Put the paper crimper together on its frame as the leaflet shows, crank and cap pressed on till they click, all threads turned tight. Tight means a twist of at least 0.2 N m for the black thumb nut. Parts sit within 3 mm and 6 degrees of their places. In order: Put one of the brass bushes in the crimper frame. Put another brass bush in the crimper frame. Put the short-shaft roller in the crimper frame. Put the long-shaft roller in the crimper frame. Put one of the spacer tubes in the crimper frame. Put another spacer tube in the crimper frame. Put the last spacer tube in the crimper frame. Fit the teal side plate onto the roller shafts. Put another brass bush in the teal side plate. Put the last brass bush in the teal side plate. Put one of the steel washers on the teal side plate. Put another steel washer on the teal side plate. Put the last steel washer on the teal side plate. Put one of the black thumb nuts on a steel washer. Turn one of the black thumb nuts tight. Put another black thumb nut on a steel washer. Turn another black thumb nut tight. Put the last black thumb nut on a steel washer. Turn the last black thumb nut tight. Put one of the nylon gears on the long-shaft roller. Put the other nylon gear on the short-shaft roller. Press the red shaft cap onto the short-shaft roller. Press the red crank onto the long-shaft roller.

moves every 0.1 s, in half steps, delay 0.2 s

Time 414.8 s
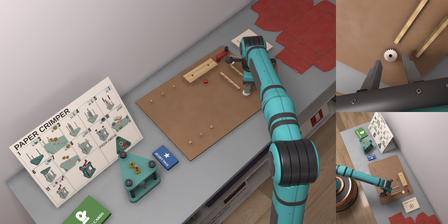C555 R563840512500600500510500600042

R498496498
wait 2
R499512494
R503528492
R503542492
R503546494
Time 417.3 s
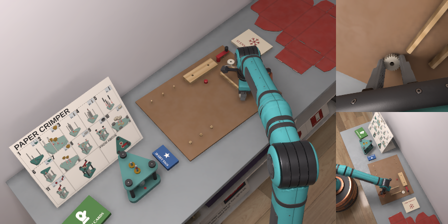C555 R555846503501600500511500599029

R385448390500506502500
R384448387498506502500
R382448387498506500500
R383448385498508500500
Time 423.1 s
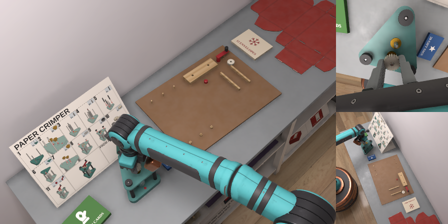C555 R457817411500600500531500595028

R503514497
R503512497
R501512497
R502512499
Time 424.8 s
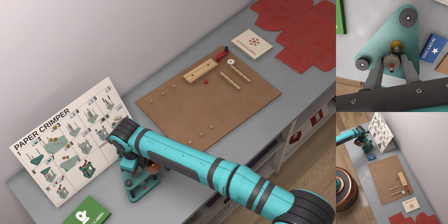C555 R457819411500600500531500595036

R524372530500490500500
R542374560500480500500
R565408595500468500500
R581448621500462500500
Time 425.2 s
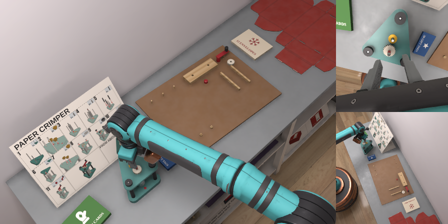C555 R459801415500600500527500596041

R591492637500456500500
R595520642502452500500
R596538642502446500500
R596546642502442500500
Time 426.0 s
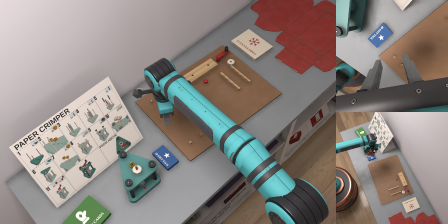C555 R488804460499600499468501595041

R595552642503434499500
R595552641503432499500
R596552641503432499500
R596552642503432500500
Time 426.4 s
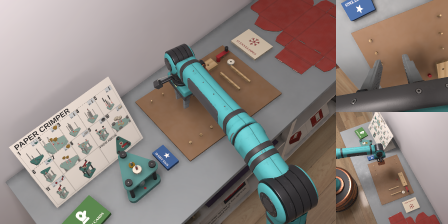C555 R501812479500600499440500580041

R596552641501434499500
R594552642501434499500
R595552642502436499500
R595552641502438499500
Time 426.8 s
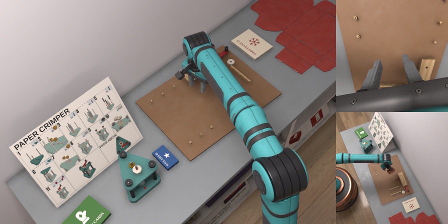C555 R516820502500600500415500553041

R596552640502440499500
R596552640502444499500
R594554640502448499500
R593552639502452500500
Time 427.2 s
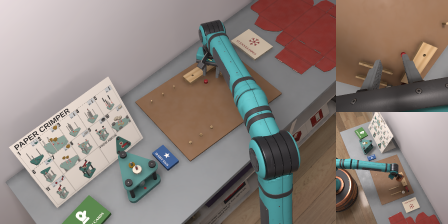C555 R532829527500600500402500519041

R587550632502458500500
R581544621500464500500
R567536598500472500500
R552528575500480500500
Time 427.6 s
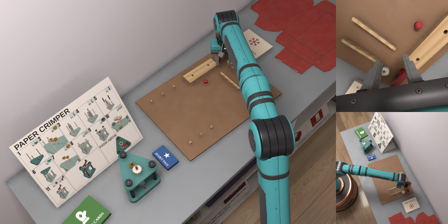C555 R544836546500600500400500498041

R531516546
hold
hold
hold
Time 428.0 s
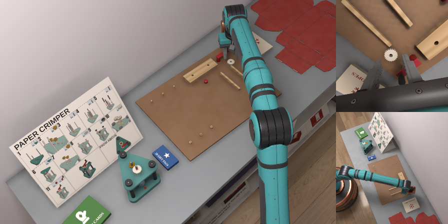C555 R551840556499600499401499489041

hold
hold
R498498498
R494498497
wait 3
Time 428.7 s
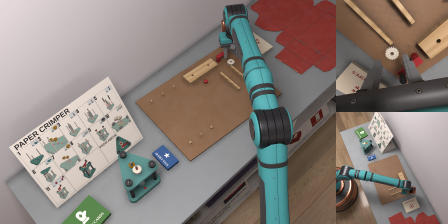C555 R551840556500600500401500489041

hold
R501512494
R501528492
R501542492
R500546496
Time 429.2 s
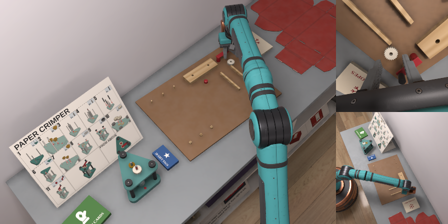C555 R551841556500600500401500489041

R500540496
R500530498
R500516498
hold
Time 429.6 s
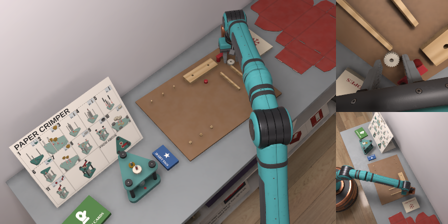C555 R551848555500600500401500489041

hold
R498498498
R498498498502500500483
hold
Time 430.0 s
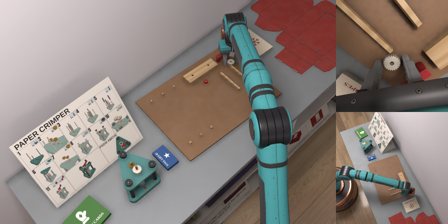C555 R551850555500600500401500489041

hold
hold
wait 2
R497476492500500500509
R490456483
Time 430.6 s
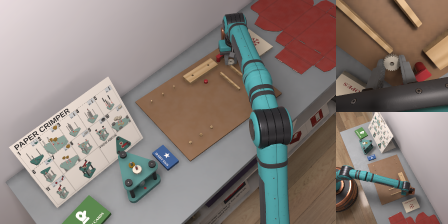C555 R551850555499600500401500489029

R474434463
R456424439500498498500
R435426410500496498500
R420432389500494500500
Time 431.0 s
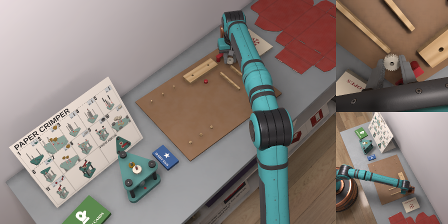C555 R548843551500600500401500489029

R408444372500492500500
R406454367498490500500
R404464364498488500500
R401468364498488502500
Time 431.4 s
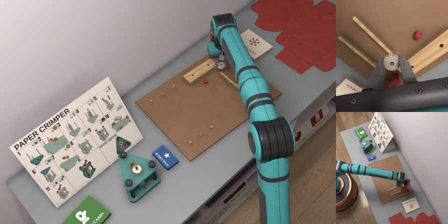C555 R535833533500600501401500485029

R402470362500488502500
R402468362500486502500
R404470362500486500500
R403470364500486500500
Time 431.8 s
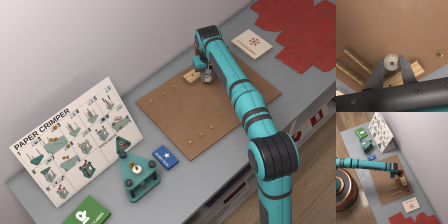C555 R517828509500600501403500477029

R403470365500486500500
R402470364499484502500
R402470364498484501500
R402470363497484501500
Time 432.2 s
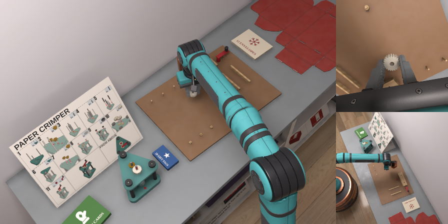C555 R504824490501600501404501470029

R402468364497484501500
R403470363499484502500
R403470362499486502500
R403470363499486502500
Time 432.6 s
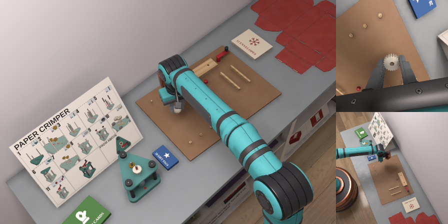C555 R488820468500600500408501462029

R402470364499486502500
R404468364497486501500
R403470365497488501500
R405470364497490501500
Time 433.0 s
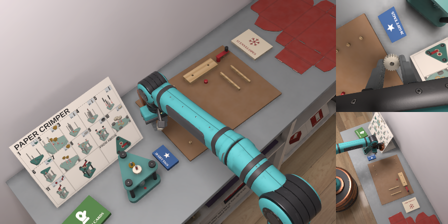C555 R472815447500600501411501455029

R409472373499490502500
R417474384499492502500
R432478404499494502500
R448482426
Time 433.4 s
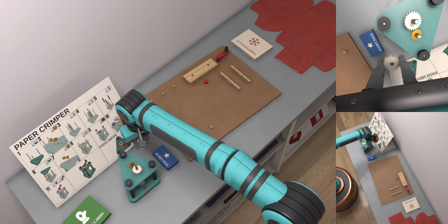C555 R458811426500600501414501450029

R469488454
R484492476
hold
R499496497500498500500
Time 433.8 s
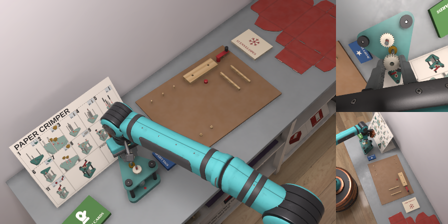C555 R451809417500600500414500449029

hold
hold
hold
hold
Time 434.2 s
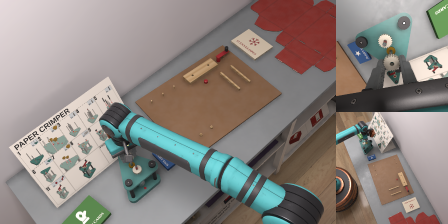C555 R450809417500600500415500448029

hold
R507498500
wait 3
R503496499
hold
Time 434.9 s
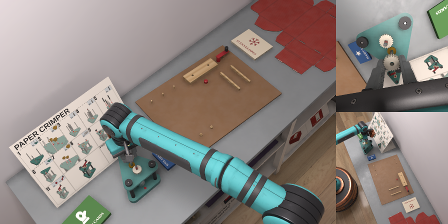C555 R451809417500600500415500448029

hold
R503500499500500500507
R504504498
R503508495
R503510495
R503512495
R505514496
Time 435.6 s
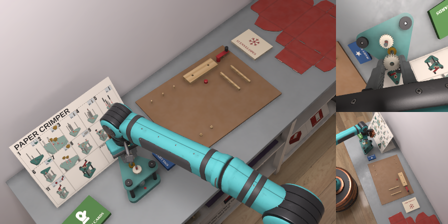C555 R451810417500600500415500448029

R504514498
R504512498
R503512499
R503512499
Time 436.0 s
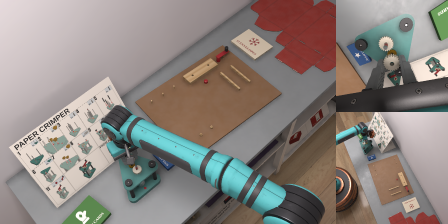C555 R451813416500600500415500448029

R503512499
R501512498
R501514498
R501514498
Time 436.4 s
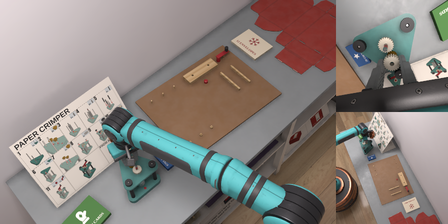C555 R451815416500600500415500448029

R503514499
R503512499
R503512499
R503512499
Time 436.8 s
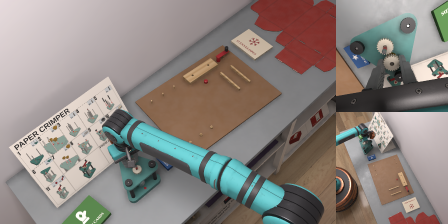C555 R451818416500600500415500448029

R503512499
R503514499
hold
R501506498
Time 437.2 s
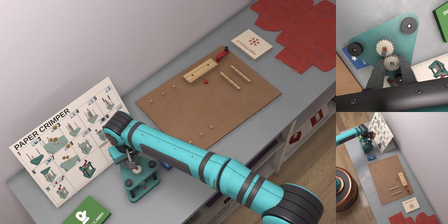C555 R451820416500600500415500448029

hold
hold
hold
hold
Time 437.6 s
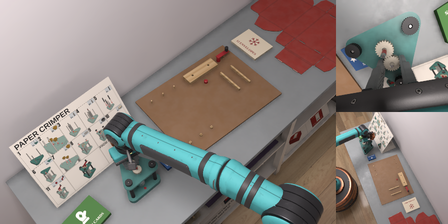C555 R451821416500600500415500448029

R503498499500500500510
R503498499500500500508
hold
hold
hold
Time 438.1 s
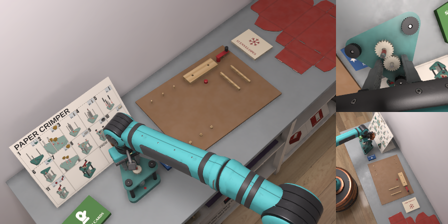C555 R451822416500600500415500448037

hold
R503476499
R504452500
R509418508
R518400520500500500495
R538404556
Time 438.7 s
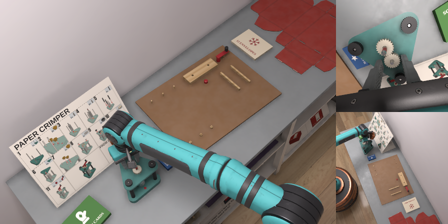C555 R452816417500600500415500448037

R560424590
R577464620
R586496632
R590524637
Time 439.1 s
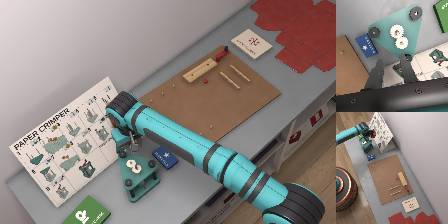C555 R459803428500600500415500448032

R590540637
R590548637
R590552637
R590554637
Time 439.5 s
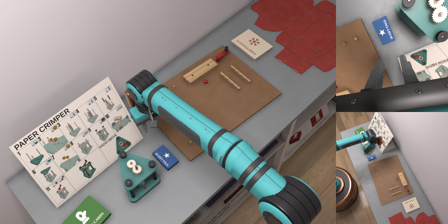C555 R472808450500600499415500448032

R590554637
R588552636
R588552636
R588552636
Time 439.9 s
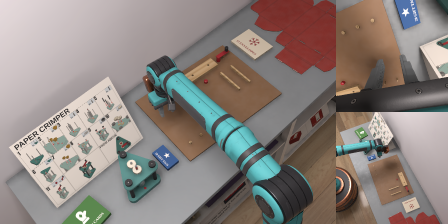C555 R486817472500600499415500448032

R588554636
R587554637
R587552637
R588552636
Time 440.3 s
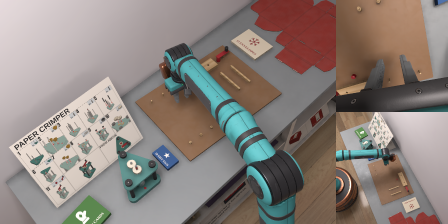C555 R500825493500600499415500448032

R587552635
R582550627
R575546616
R562538594
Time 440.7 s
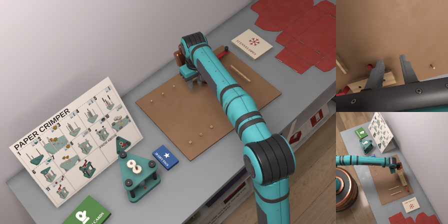C555 R515834517500600499415500448032

R547528573
R530516544
hold
R506500506
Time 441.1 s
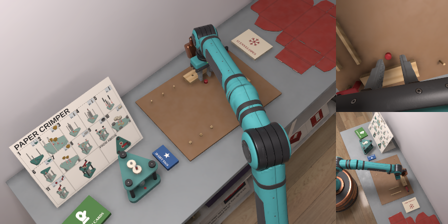C555 R522839528500600499415500448032

hold
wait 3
R497498498
hold
hold
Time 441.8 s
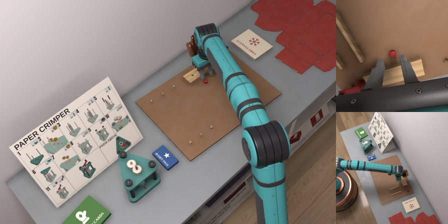C555 R522839529500600500415500448032

hold
hold
R501514498
R501530498
R501546498
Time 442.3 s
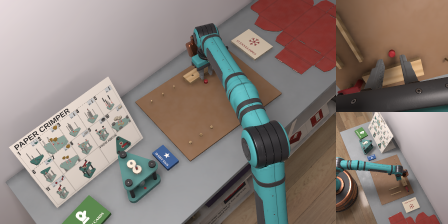C555 R522840529500600500415500448032

R499550497
R499544497
R499532497
hold
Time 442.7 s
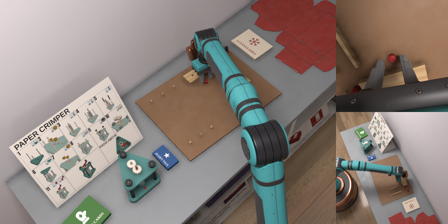C555 R522847529500600500415500448032

hold
hold
R501498498502500501480
hold
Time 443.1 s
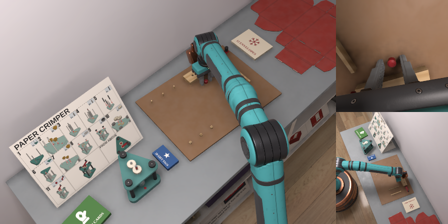C555 R522850529500600500415500448032

hold
hold
hold
R498496499500500500495
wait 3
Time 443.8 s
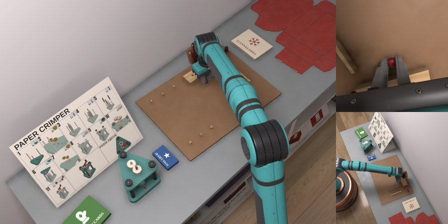C555 R522850529500600500415500448016

R501498498
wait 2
R490492482500500500509
R476484462
R459472433
R445464410500498500500
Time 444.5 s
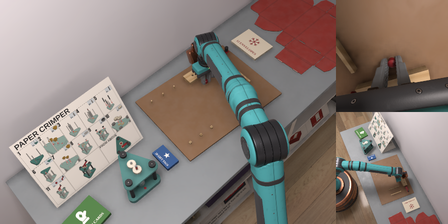C555 R521850528500600500415500448016

R431456390500496500500
R422452375
R416450366499494502500
R416448364499494502500
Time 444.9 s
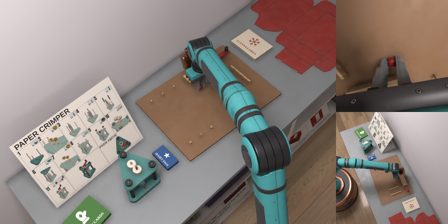C555 R513844515500600501415500447017

R415448362499494502500
R415448363497494501500
R415448361497492501500
R416448361497492501500
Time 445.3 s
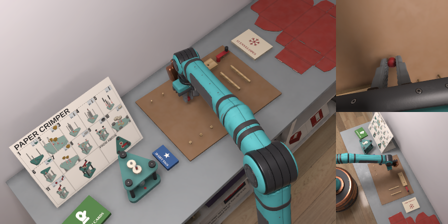C555 R499837493500600501417500444017

R414446360500492500500
R415448361500492500500
R414448363
R415448362499494502500
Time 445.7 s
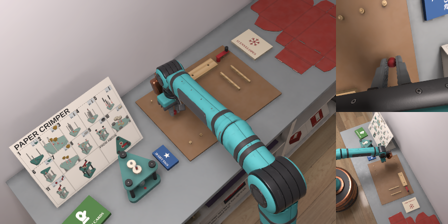C555 R485829472500600501419501441017

R414448362499494502500
R415446361499492502500
R415446362
R417446364499494502500
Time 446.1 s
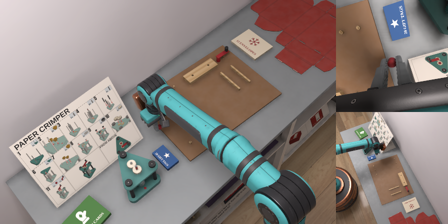C555 R470820447500600501422501437017

R422450371
R428454383499496502500
R440462403497496500500
R456472426
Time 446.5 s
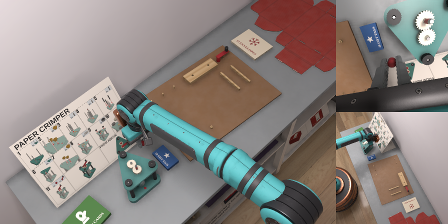C555 R457812426500600501424501435017

R472482453
hold
R497494492
hold
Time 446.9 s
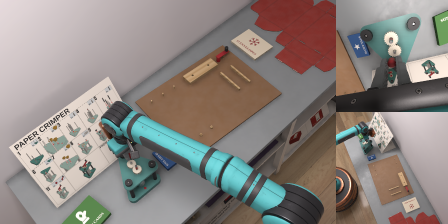C555 R451809417500600500425500434017

hold
hold
hold
R503496500
hold
R506496500
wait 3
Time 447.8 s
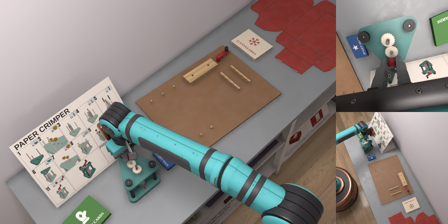C555 R451809417500600500425500434017

hold
R501500498502500501507
R503504497
R504508495
R505510494
